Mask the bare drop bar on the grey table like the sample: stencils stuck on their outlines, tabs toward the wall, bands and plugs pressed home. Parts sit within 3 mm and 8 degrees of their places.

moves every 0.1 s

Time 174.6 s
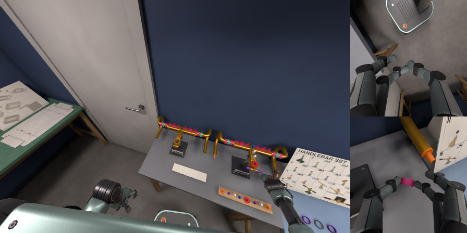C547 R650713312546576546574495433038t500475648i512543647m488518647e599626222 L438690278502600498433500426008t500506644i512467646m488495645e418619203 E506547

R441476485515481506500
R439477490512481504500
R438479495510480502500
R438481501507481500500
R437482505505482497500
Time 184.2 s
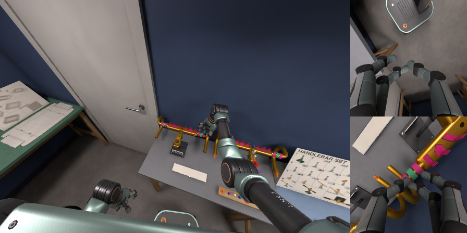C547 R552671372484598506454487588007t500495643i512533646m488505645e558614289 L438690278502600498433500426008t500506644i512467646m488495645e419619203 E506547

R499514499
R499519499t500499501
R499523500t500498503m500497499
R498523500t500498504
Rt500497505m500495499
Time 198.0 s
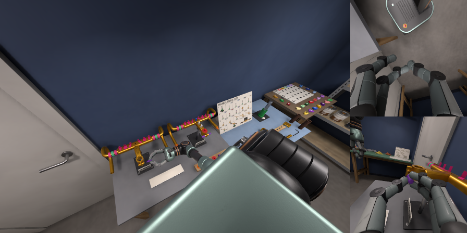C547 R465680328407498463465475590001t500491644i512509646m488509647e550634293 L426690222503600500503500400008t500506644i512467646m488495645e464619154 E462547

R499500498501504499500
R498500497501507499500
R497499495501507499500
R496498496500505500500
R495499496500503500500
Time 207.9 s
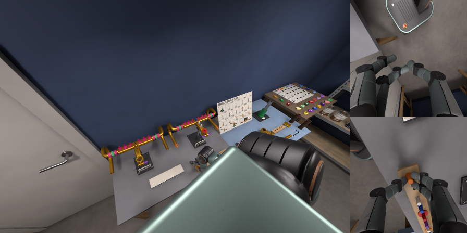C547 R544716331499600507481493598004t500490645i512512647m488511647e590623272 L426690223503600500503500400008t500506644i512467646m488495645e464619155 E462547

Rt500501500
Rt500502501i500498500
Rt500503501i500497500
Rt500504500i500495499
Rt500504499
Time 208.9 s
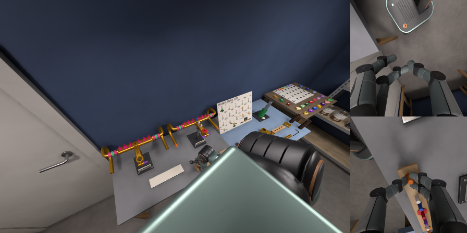C547 R544714331499600507481493598001t500491644i512508646m488509647e591622273 L426690223503600500503500400008t500506644i512467646m488495645e464619155 E462547

R499483500500502502500
R491480503503515511500
R482479507505528520500
R475484508506536526500
R473491509506537529500
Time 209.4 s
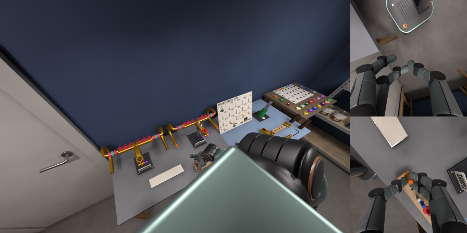C547 R538705334480597516516487598001t500490643i512508645m488508646e600614274 L426690222503600500503500400008t500506644i512467646m488495645e464619155 E462547

R472497509505537530500
R472499509504537530500
R470500510504537531500
R471501510504535531500
R473502509503531530500
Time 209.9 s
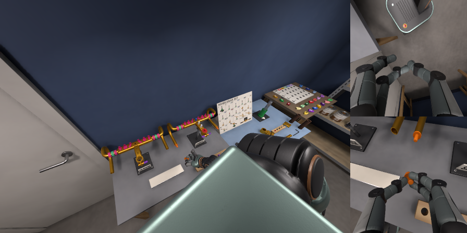C547 R522704340452575547575507566001t500490643i512508645m488508646e594618262 L426690223503600500503500400008t500506644i512467646m488495645e464619155 E462547

R475502508503527528500
R477502508502523525500
R480502507501520524500
R483502506501516522500
R484502506500514521500
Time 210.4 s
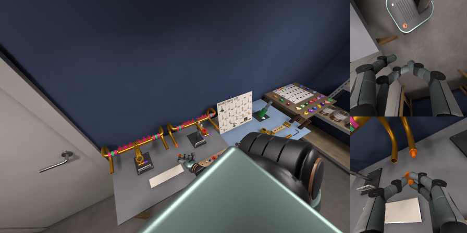C547 R511705344448550569584542533001t500490643i512508645m488508646e579626254 L426690223503600500503500400008t500506644i512467646m488495645e464619155 E462547

R482503506500513522500
R476504508500517530500
R472506509500519536500
R471506509499518539500
R473506508499516537500
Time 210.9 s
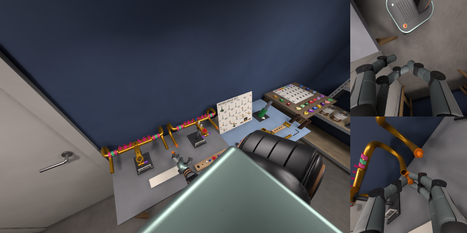C547 R499706349450521584556582512001t500490643i512508645m488508646e559633259 L426690223503600500503500400008t500506644i512467646m488495645e464619155 E462547

R481505506499512528500
R487504504499509519500
R493502502499505512500
R496501501500503507500
R499500500500501503500
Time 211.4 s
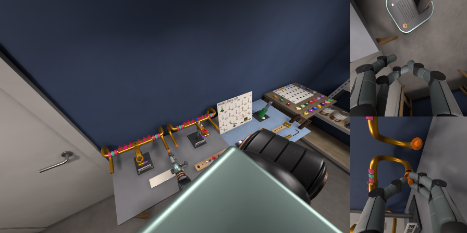C547 R493708351458507591527596505001t500490643i512508645m488508646e545636268 L426690223503600500503500400008t500506644i512467646m488495645e464619155 E462547

hold
hold
hold
hold
R500500502497499499500
R500500503495497498500
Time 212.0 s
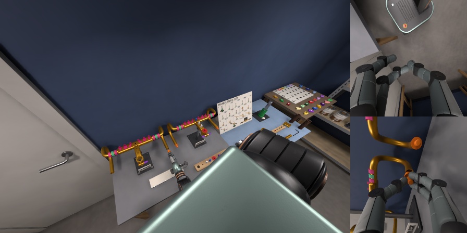C547 R492708351458508590527596504001t500490643i512508645m488508646e545636267 L426690223503600500503500400008t500506644i512467646m488495645e464619155 E462547

R499500505495496498500
R498500506496497498500
R497499508
R498500507
R497500506
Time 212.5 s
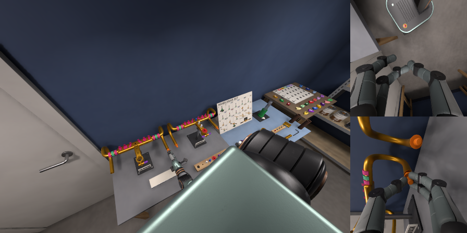C547 R491708354455514588529596499001t500490643i512508645m488508646e548636267 L426690223503600500503500400008t500506644i512467646m488495645e464619155 E462547

R497499506
R496499508
R496499509
R497499507
hold
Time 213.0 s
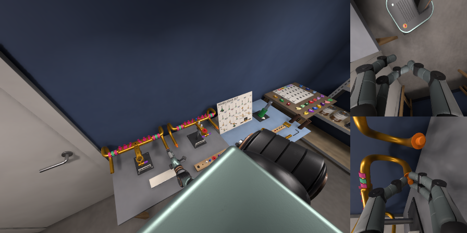C547 R489708358455514588529596499001t500490643i512508645m488508646e546636270 L426690223503600500503500400008t500506644i512467646m488495645e464619155 E462547

Rt500501503i500502502m500502500
Rt500505502m500503501
Rm500503501
R500500502t500505502i500502502m500502501
Rt500503501i500500501
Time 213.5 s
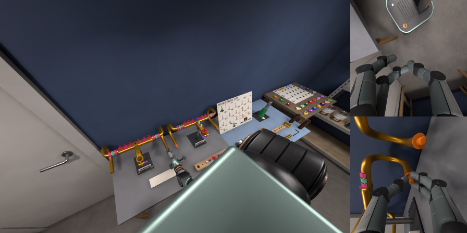C547 R489708358455514588529596500001t500493646i512511647m488512647e546636271 L426690223503600500503500400008t500506644i512467646m488495645e464619155 E462547

Rt500501500m500498499
R498502506t500498498i500497499m500496498
R497502509t500496496i500496497m500494497
R495501513t500495496i500496497m500493497
R493500517i500497497m500494498
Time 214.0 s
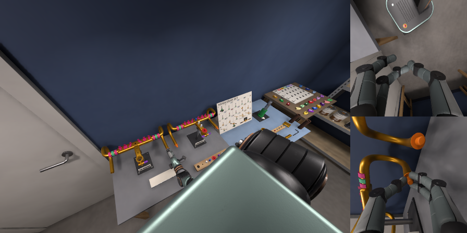C547 R489709359455515588529596499002t500489644i512508645m488508645e545636272 L426690223503600500503500400008t500506644i512467646m488495645e464619156 E462547

R491499520t500500499i500499499m500497500
R489498523
R489497523i500505506m500508504
Ri500504505m500511505
Ri500503505m500515506
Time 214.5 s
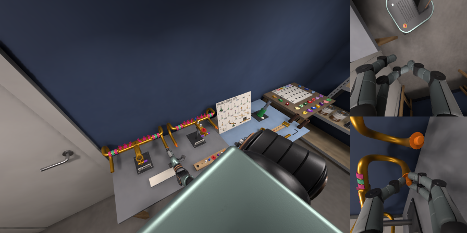C547 R487710362455515588530596499003t500486642i512506644m488506645e542637277 L425690224502600501503501400008t500506644i512467646m488495645e462620158 E462547

Ri500505505m500518506
R490497522t500502500i500504504m500514505
R495496511t500501500i500501501m500504502
R500495501t500499500i500501500m500499500
R501496498t500497500i500502500m500500499
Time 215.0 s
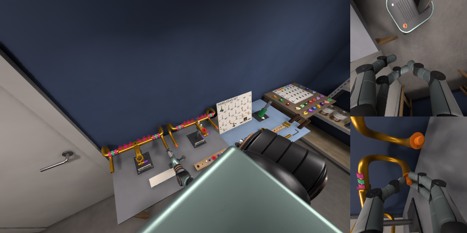C547 R489709359455515588529596499004t500486643i512508645m488509646e545636272 L426690223503600500503500400008t500506644i512467646m488495645e463620156 E462547

R501497498t500496500i500503500m500501499
R501497497t500495500i500504500m500503499
R502498496t500495501i500512501m500511500
Rt500497502i500511502m500513501
Rt500498502
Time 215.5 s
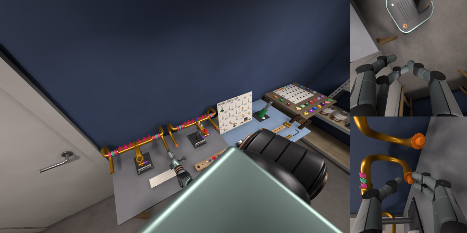C547 R490708358455514588529596500020t500480644i512517645m488518646e546636270 L426690223503600500503500400008t500506644i512467646m488495645e464619155 E462547

Rm500504501
Rt500499501
R501499499m500499500
R503499494
R508499488499500500500m500499500
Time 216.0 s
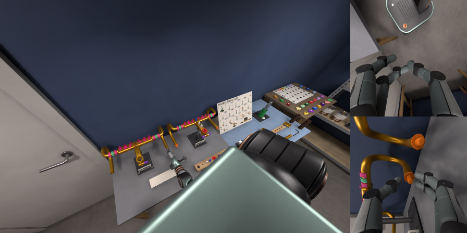C547 R490708356455514588529596499025t500478645i512520646m488521646e547636268 L426690222503600500503500400008t500506644i512467646m488495645e464619154 E462547

R518497483496498497500
R530493481492496494500
R542491484488493491500
R549491490484491489500
R549493496483490487500
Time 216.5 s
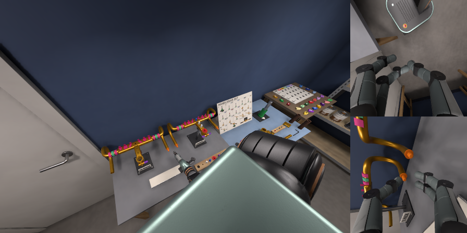C547 R506706349450534580541590487025t500478645i512520646m488521646e568631256 L426690223503600500503500400008t500506644i512467646m488495645e464619155 E462547

R544495501484490487500
R540497503485491488500
R539498504485492488500
R541498504484492487500
R545498505482492485500
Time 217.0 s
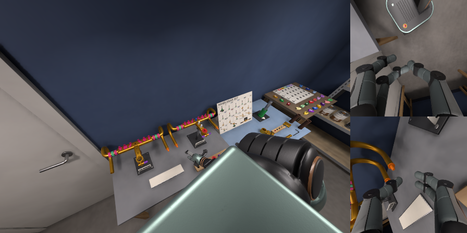C547 R528705349450566557563572472025t500478645i512520646m488521646e595618265 L426690223503600500503500400008t500506644i512467646m488495645e464619155 E462547

R552498506480492482500
R558498506478491479500
R560497506478492476500
R559496505480493476500
R560494503482494476500
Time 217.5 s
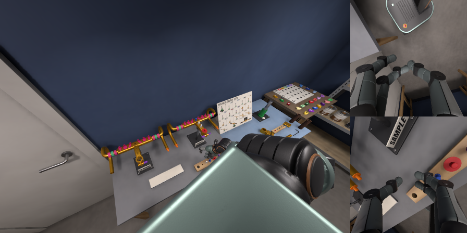C547 R557705350475594521587532463025t500478645i512520646m488521646e611599291 L426690222502600500503500400008t500506644i512467646m488495645e463619154 E462547

R559493501483495477500
R550494500487496481500
R540495499490497485500
R527497499494498490500
R517497499496498494500
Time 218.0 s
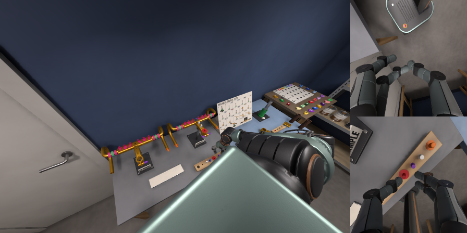C547 R581702350504600499594496466025t500478645i512520646m488521646e612591301 L426690222503600500503500400008t500506644i512467646m488495645e463619154 E462547

R508498500498499497500
hold
R499499499
hold
hold
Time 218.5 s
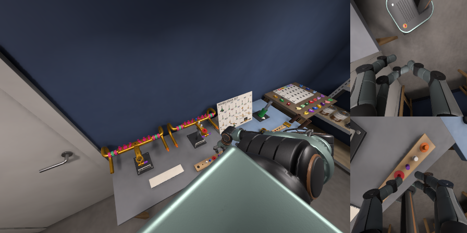C547 R584702350506600497594493467025t500478645i512520646m488521646e612591302 L426690222503600500503500400008t500506644i512467646m488495645e464619154 E462547

hold
hold
hold
R498500499
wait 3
B498504500
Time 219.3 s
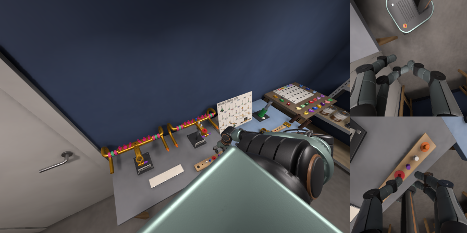C547 R584702350506600497594493467025t500478645i512520646m488521646e612591302 L426690222503600500503500400008t500506644i512467646m488495645e463619154 E462547

B493516500
B487530501
B483541501
B483540501
B488529500
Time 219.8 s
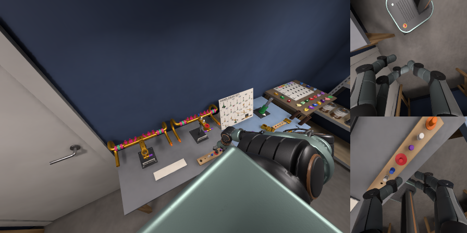C547 R583702349506600497594493467025t500478645i512520646m488521646e612591302 L426690222503600500503500400008t500506644i512467646m488495645e462619154 E462547

B494513500
hold
hold
hold
hold
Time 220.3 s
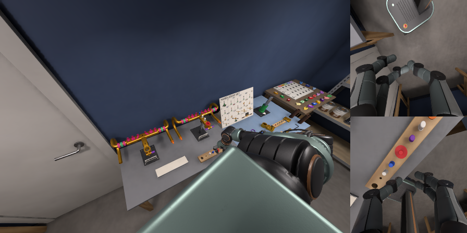C548 R583703349506600497594493466025t500478645i512520646m488521646e611591299 L426690222502600500503500400008t500506644i512467646m488495645e462619152 E462547

R496494494
hold
hold
hold
hold
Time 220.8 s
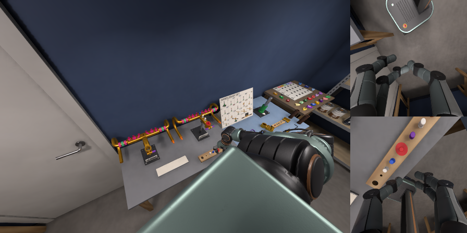C547 R584702350507600498594493467025t500478645i512520646m488521646e613591303 L426691223503600500503500400008t500506644i512467646m488495645e464619155 E462547

R500501503
R494502509
R487504516
R483507522
R483509523
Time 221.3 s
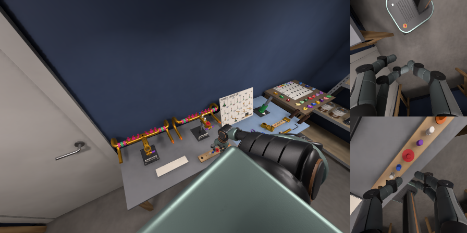C547 R580704356506600497594493467025t500478645i512520646m488521646e607600301 L426690223503600500503500400008t500506644i512467646m488495645e463619155 E462547

R487508518
R491506511
R496503504
hold
hold
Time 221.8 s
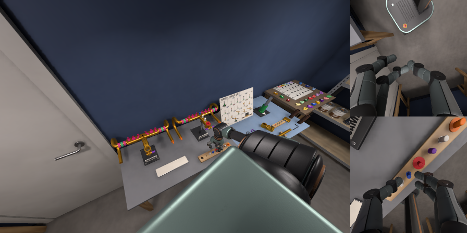C547 R576707361506600497594493467025t500478645i512520646m488521646e601608301 L426690222503600500503500400008t500506644i512467646m488495645e464619154 E462547

hold
hold
hold
R498506499
R497513497
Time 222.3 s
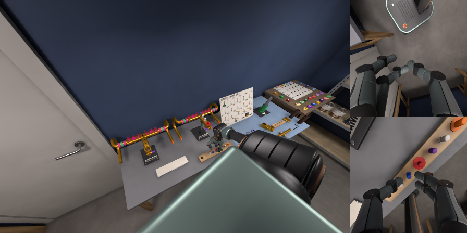C547 R575709361506600497594493467025t500478645i512520646m488521646e600608301 L426690222503600500503500400008t500506644i512467646m488495645e463619154 E462547

R497517497
R499516498
R499512499
R500509499
hold
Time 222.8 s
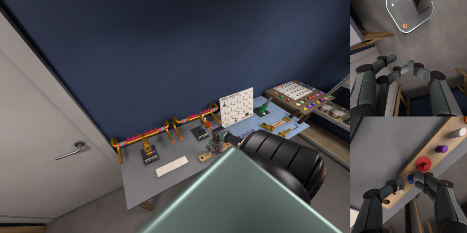C547 R575716361506600497594493467025t500478645i512520646m488521646e595614300 L426690222503600500503500400008t500506644i512467646m488495645e464619154 E462547

R500501499
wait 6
Rt500507501i500495501m500495501
hold
Rt500508501i500494501m500494501
Rt500508499i500492499m500493499
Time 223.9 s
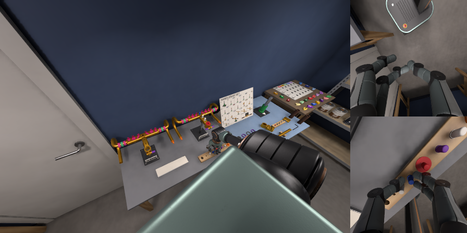C547 R575716361506600497594493467014t500485646i512516648m488516648e594615299 L426690222503600500503500400008t500506644i512467646m488495645e464619154 E462547

Rt500506499m500493499
hold
hold
Rt500502500m500496500
Rt500503499m500495499
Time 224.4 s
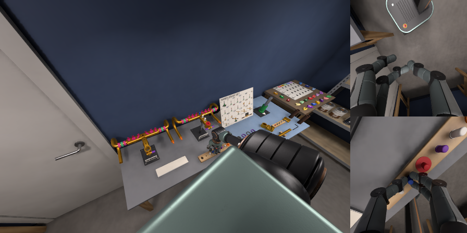C547 R575716361506600497594493467003t500490646i512510647m488511647e594615299 L426690222503600500503500400008t500506644i512467646m488495645e464619154 E462547

Rm500494498
Rt500504498
Rm500494497
R500498499m500495497
R501494500
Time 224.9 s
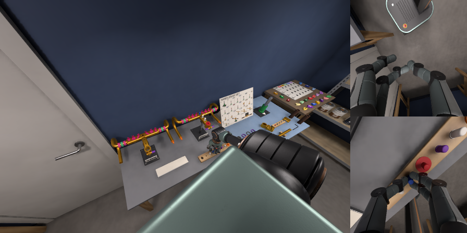C547 R575716361506600497594493467001t500491645i512510647m488509646e595615299 L426690222503600500503500400008t500506644i512467646m488495645e464619154 E462547

R501490500
R500487500
R497483499500499500500
R485469500500495499500
R471457501500491499500
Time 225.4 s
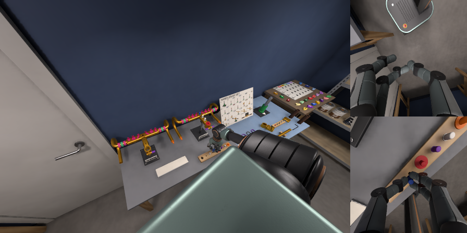C547 R573708361507600498595493469001t500491645i512510647m488509646e599609300 L426690222503600500503500400008t500506644i512467646m488495645e463619154 E462547

R457456501500487499500
R448462501500485500500
R441467502500483500500
R440471502500482500500
R441475502499483501500
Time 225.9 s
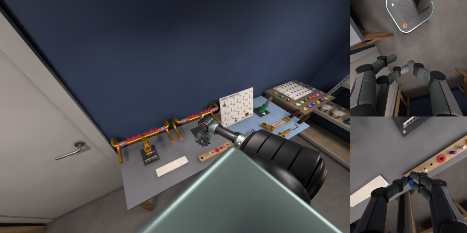C547 R548689362508600500600492496001t500491645i512510647m488509646e593614302 L426690222503600500503500400008t500506644i512467646m488495645e464619154 E462547

R439476502499483501500
R440477502499483501500
R439477502500483501500
R438478502500483501500
R439479501499483501500
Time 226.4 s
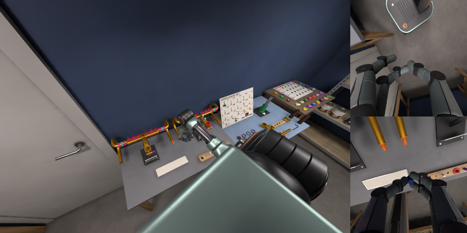C547 R517677364506600501596494526001t500491645i512510647m488509646e563629302 L426690222503600500503500400008t500506644i512467646m488495645e464619154 E462547

R438479501499482501500
R439481502500483500500
R439482503500483500500
R437482503500482500500
R438484503500482500500
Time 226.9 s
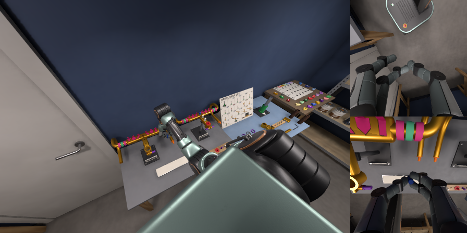C547 R485668365505600502584495554001t500491645i512510647m488509646e528629303 L426690222503600500503500400008t500506644i512467646m488495645e464619154 E462547

R437486504500482500500
R437489505501482500500
R440493506501483500500
R449497505501485500500
R459499505502488501500
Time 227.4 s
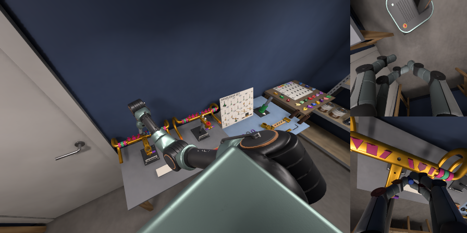C547 R454663368506600503563494577001t500491645i512510647m488509646e504616308 L427690222503600500503500400008t500506644i512467646m488495645e465619154 E462547

R473501504502491501500
R485501502501495501500
R494500501
hold
hold
